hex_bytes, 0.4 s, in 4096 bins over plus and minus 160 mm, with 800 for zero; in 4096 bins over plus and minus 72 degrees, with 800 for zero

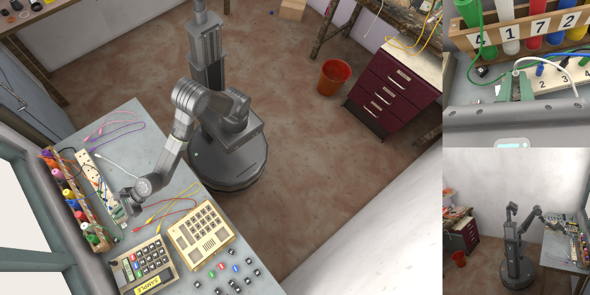R -440 1103 209, -70 61 -37, -47 0 88, 10. Base. Camera 1155, -2 91 41, 100 2 0

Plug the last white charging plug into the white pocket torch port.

8027FF7B7800800800CE9800800800
